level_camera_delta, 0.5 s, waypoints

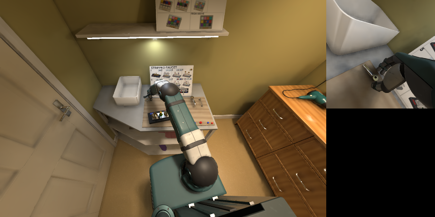R -124 785 752, 0 100 1, -36 0 93, 34, tips 15 22 124, 24 71 126, 6 71 125. Base. Head -12 52. Camera 821, 0 78 62, 100 0 0

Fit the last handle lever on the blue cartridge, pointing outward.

R499514500501500501499t499500500i500500500m500500500
